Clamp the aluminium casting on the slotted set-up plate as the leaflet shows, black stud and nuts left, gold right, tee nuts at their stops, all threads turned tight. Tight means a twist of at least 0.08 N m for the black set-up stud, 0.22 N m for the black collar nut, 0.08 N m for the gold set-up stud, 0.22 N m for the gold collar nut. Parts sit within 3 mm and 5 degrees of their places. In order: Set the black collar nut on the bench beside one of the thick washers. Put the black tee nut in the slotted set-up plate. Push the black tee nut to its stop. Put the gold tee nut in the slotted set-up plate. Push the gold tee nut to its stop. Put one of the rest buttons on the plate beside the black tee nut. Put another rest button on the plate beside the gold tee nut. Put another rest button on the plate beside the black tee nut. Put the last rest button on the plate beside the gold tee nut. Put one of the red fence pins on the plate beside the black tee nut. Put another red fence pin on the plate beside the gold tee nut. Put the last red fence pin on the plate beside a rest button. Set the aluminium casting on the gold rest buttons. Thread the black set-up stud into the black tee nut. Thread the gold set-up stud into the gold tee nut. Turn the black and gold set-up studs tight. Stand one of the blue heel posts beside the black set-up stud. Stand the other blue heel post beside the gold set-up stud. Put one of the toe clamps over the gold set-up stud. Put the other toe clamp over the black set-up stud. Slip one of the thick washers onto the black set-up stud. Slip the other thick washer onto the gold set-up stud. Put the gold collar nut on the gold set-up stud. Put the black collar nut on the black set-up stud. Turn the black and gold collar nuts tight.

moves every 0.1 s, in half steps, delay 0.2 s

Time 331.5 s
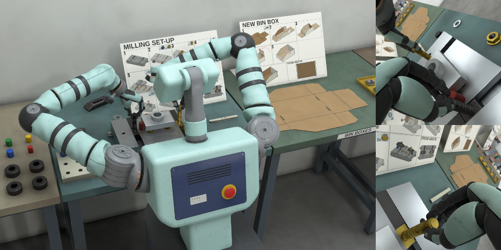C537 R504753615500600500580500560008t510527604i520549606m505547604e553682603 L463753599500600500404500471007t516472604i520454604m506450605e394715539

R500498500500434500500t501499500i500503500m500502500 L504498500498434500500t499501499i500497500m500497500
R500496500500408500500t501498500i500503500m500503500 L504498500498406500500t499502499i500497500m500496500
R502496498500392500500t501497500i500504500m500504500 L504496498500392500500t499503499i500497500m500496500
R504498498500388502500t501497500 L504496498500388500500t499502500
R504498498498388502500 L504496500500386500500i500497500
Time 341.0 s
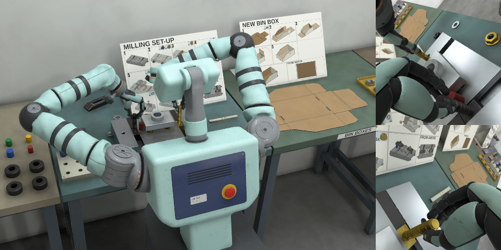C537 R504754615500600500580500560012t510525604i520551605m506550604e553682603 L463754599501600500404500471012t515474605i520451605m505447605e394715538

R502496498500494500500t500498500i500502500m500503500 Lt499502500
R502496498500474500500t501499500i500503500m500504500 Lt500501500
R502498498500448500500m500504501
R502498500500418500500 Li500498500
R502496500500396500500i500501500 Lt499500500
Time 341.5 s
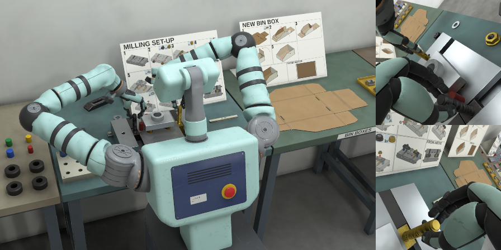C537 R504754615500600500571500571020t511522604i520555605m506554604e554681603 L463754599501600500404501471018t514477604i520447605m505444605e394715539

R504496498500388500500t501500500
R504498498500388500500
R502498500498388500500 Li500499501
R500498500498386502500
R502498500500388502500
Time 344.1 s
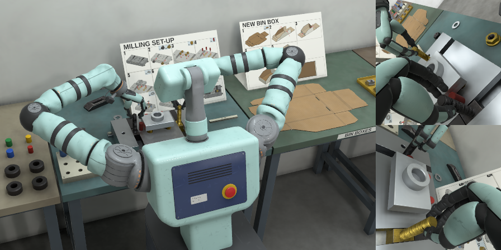C537 R503754616499600500406499533003t512528604i520549605m505539603e598694607 L463754599501600499404500471020t513477604i520444606m505444605e394715539

R500498498500538498500
R500496496500544498500
R500496498500546500500
R500498498500548500500
R500498498500548500500t507519493m500495497
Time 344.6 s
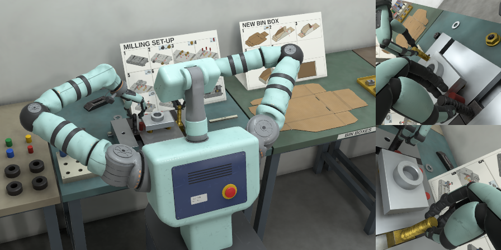C537 R504754615500600500416500554000t510530603i523547605m504538603e596692606 L463754599501600499404500471020t513477604i520444606m505444605e394715539

R498496498500546500500
R498496498502546500500e456476498
R498496498502546500500t508520493i494486494
R498496498500546500500
R498498498500548500500 Lt499499501
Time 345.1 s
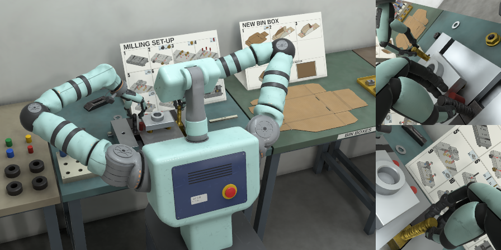C537 R504754615500600500447500585000t509529603i522547605m504537602e587686606 L464754599500600499404500471020t513477604i520444606m505444605e394715539

R498498498500548498500
R496498498500546498500t510520492i500485494
R496498498500546500500 Lt500499500
R496496498500546500500
R494498496500542500500 Lt500499499
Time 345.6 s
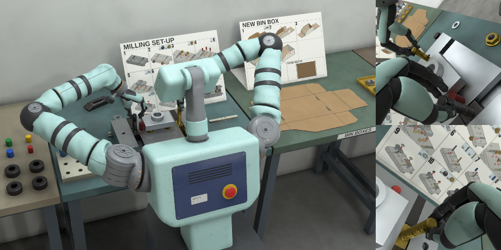C537 R504754615500600500488500599000t508529604i517547605m504536602e575682605 L464754599500600499404500471020t512478605i520444606m505444605e394715539

R494498496502526500500
hold
hold
R498498498t513519493
hold
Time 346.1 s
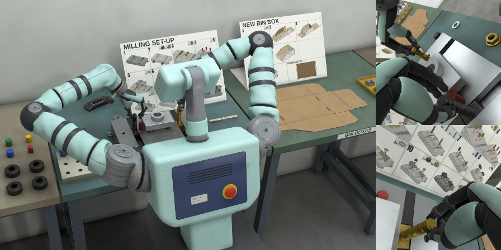C537 R504754615500600500517500599000t507530603i519546605m504537602e568680604 L464754599500600499404500471020t512477605i520444606m505444605e394715539

Lt500498500
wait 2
Rt508511497i499492497m500498499 Lt501499499
Rt501501500i500499500m500499500
Rt500499500i500501500m500501500
Rt501499500i500502500m500502500
Rt501498500i499502500m500503500 Lt500499500
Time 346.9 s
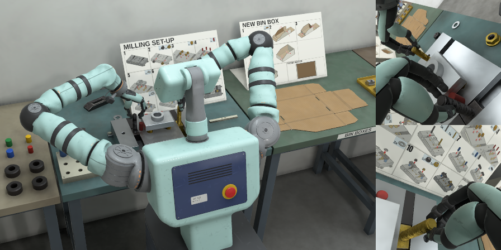C537 R504754615500600501517499599001t507529604i519547606m504538603e568680604 L464754599501600499404500471020t513477604i520444606m505444605e394715539

Rt501498500i499502500m500503500
Rt503493500i500508500m500515502
Rt505492500m500518502
Rt504495501i501506500m501520502
Rt503500500m501510501
R504496498m501501501 Lt499501501
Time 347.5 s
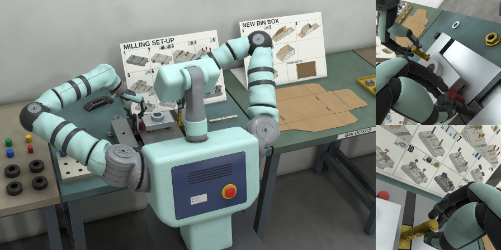C537 R504754615500600501517499599018t509522604i519554606m504550604e568680604 L463754599501600499404500471019t513476604i520444606m505444605e394715539

Rt501502500i501500500 L502496498
hold
hold
hold
R498498498500480500500
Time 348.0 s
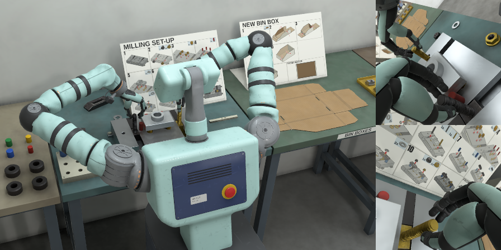C537 R504754615500600500517500599023t512522604i520557606m506557605e568680604 L463754599501600499404500471020t512477605i520444606m505444605e394715539

R496498498500458500500
R500498498500436500500
R502498498500418500500
R504496500500410500500
R504496500500408500500
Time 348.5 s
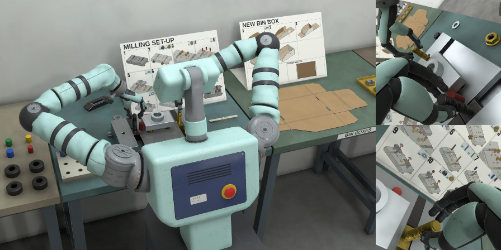C537 R503754615500600500479500598023t512522604i520557606m506557605e575682605 L463754599501600499404501471020t512477605i520444606m505444605e394715539

R502498498498408500500
R502498498498410502500
R502498500500428502500
R500496500500448502500t500502500i500496500m500497500
R500496498500472502500t500504500i500494500m500495500
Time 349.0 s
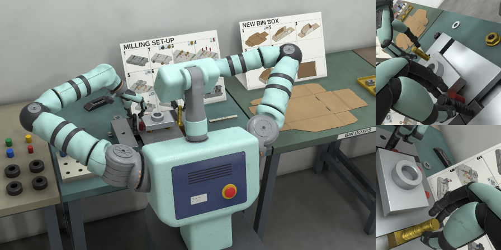C537 R504754615500600500413500550023t512522604i520557606m506557605e595692607 L463754599501600499404500471020t512477605i520444606m505444605e394715539

Ri500494499m500495500
Rt500504500i500493499m500495500
Rt500504500i500494500m500495500
Rt500499500m500495500
Ri499501500m500495500
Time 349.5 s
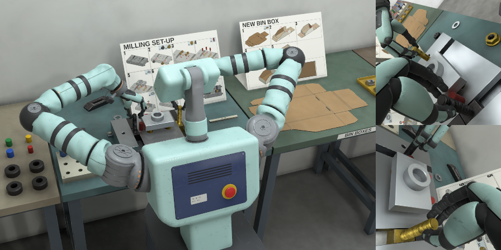C537 R503754615499600501406499533012t512525605i520549605m506551605e598695607 L463754599501600499404500471020t512477605i520444606m505444605e394715539

Rm500495500
Rm500495500
Rt501508498i499494498m499497498
Rt502514497i499491498m499496497
Rt501511497i499493498m499498497
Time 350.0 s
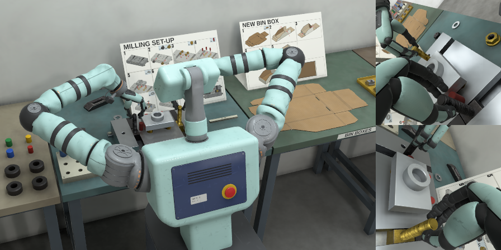C537 R503754615499600500406499534011t512524604i520550605m506545606e598695607 L463754599501600499404500471020t512477605i520444606m505444605e394715539

Rt501512497i499492498m500498499
R500498498t502513496i498490497m500497499
Rt502514496i498489496
Rt502515495i498488495m500496498
hold
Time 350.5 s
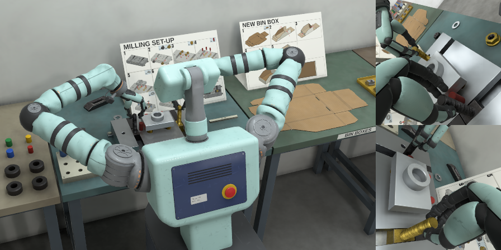C537 R503754615499600500406499534006t512527604i520548606m505542604e598695607 L463754599501600499404500471020t512477605i520444606m505444605e394715539

Ri497489496m500497499
Rt502517494i496489496
Rt503519493i496487495m500497499
R500498498500510498500t503521492i497485494m500495498e492488498
R500498498500528498500t503518493i497486494m500497498
R500498496500542500500t503520493i496485494m499496498
R502498496500546500500t504521492
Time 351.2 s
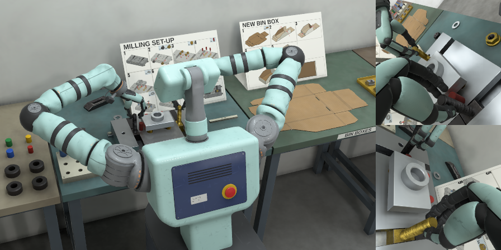C537 R503754616500600500408500539004t512528604i521547606m506542604e598694607 L463754599501600499404500471020t512477605i520444606m505444605e394715539

R502498496500546500500
R500498498500546500500t506517494i498486494m500497499
R500498498500546500500t507519493i498485494m500496498
R500498498500546500500t508520492i497485493
R498498498500546500500m500495497
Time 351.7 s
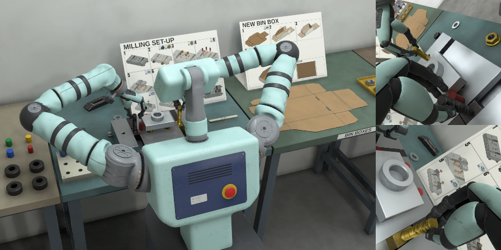C537 R504754615500600500433500574004t509528604i520547606m505542604e592689606 L463754599501600499404500471020t512477605i520444606m505444605e394715539

R498498496500548500500t509520492
R498496496500548500500
R498496496500546500500
R496496496500546498500t512519493m499497499
R496496496500546498500 Lt500499499
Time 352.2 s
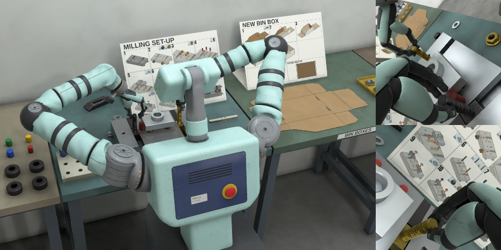C537 R504754616500600500471500596002t507530603i516546605m505541604e581684606 L464754599500600499404500471021t512478605i520444606m505444605e394715539

R496496496502546500500t508519493i501487495m499494496
R494496496502546500500 Lt501499499
R492496496500536500500
hold
R494496496500504500500m501494497 Lt500498500
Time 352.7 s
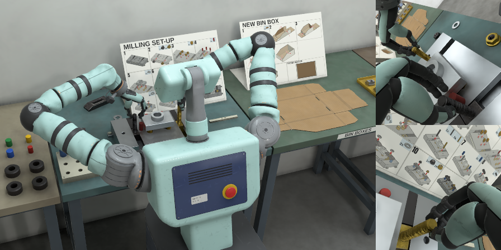C537 R504754615500600500513500599000t505532602i520545605m504540603e570681605 L464754599500600499404500471021t513478604i520444606m505444605e394715539

hold
Rt510517494m500493497
Rt509518494i496488496
hold
R498498498500500500500
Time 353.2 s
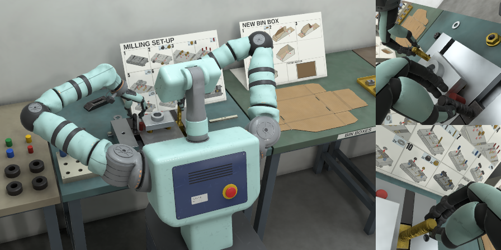C537 R505754615500600500517500598000t506533602i521545605m506541604e568681604 L464753599500600499404500471020t513477604i520444606m505444605e394715539

R498498498t509519493i496486495m498491496
hold
hold
Ri497485494m499490495 Lt500501500
R500496498500500500500 Lt500501500
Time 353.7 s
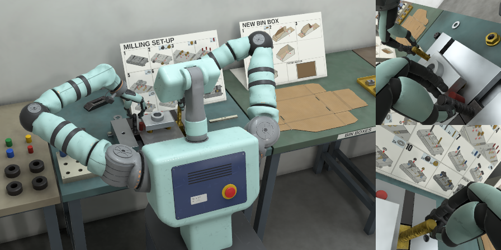C537 R505754616500600500518500598000t505533603i519544606m504541605e568681604 L463754599501600499404500471019t513477604i520444606m505444605e394715538

hold
R500498496t509519492m497491495
Rt509518491m497492495
Rt510518492i497487495m498493495
Rt509512495i499492497m498497497
Rt508499499i501503499m499508500
Rt507489501i501510499m499517502
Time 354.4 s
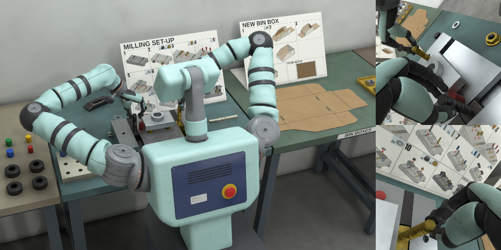C537 R505754616500600501518499598000t505533602i519543606m507540605e568681604 L463754599501600499404500471020t513477604i520444606m505444605e394715538

Rt507487502i500511500m500515502
Rt507487502i500512499m500511501
Rt506492502i500507500
Rt502498501i500503500
Rt499502500m500500499
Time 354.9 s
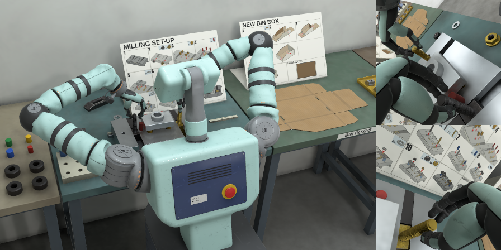C537 R505754615500600500518500598024t513520604i520555605m506557606e568681604 L463754599501600499404500471020t513478604i520444606m505444605e394715538

Rm500499500
Ri500499500
Rt500502500m500499500
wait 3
R498498496500488500500t500497500i500503500m500503500
R494500496500476500500
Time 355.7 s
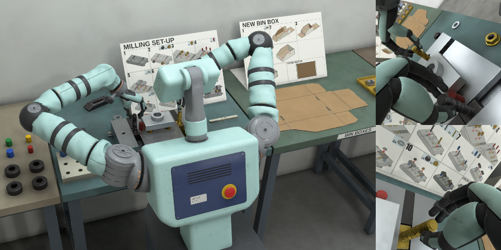C537 R505754615500600500518500598023t513522604i520556605m506557605e568681604 L463754599501600499404500471020t513478604i520444606m505444605e394715539

R496502496500464500500t500498500
R502502496500454500500
R504502496500452500500
R504504496500454500500
R502510496500464500500
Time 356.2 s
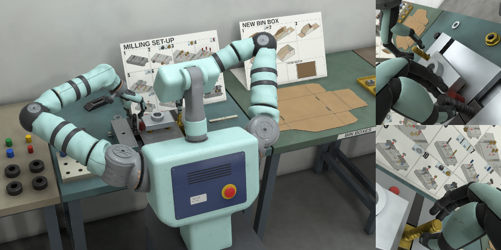C537 R503755615500600500492500600028t513519604i520559605m506560605e573682605 L463754599501600499404501471020t513478604i520444606m505444605e394715539

R502516496500478502500
R502532498
R502548498500498500500
R500548500
R498536504
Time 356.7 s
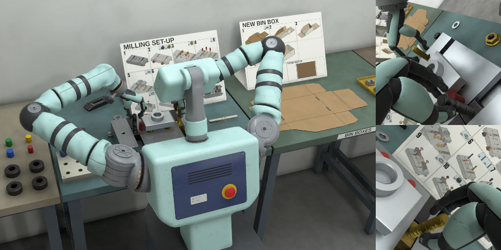C537 R504760614500600501465499594028t513519604i520559605m506560605e580687608 L463754599501600499404500471020t513478604i520444606m505444605e394715539

R498520508
R498504508
R498496510
R498496510
hold
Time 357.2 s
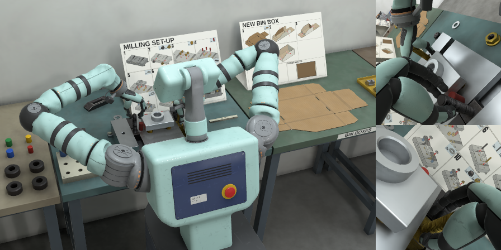C537 R503769616500600500465500594028t513519604i520559605m506560605e576691611 L463754599501600499404500471020t513478604i520444606m505444605e394715539

R500498500
R504498492t500503500
R507496484t500504500
R505484486
R504468490t500501500
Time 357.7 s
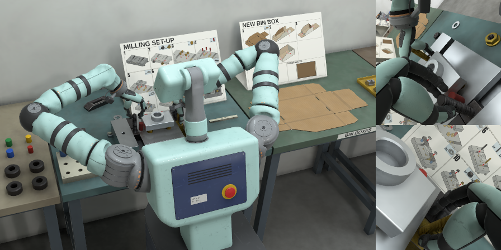C537 R503769617500600501465500594030t513517605i520559605m506560605e576691611 L463754599501600499404500471020t513478604i520444606m505444605e394715539

R502450494t500499500
R502440496
R502446498
R502460498
R502478500
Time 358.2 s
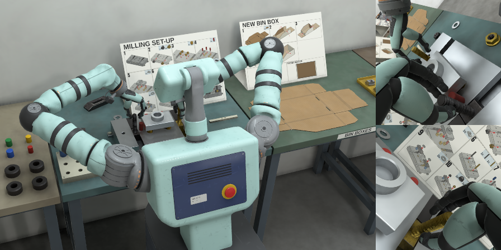C537 R504759615500600501465499594028t513519605i520559605m506560605e580687608 L463754599501600499404500471020t513478604i520444606m505444605e394715539

hold
hold
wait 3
R500498498
hold
hold
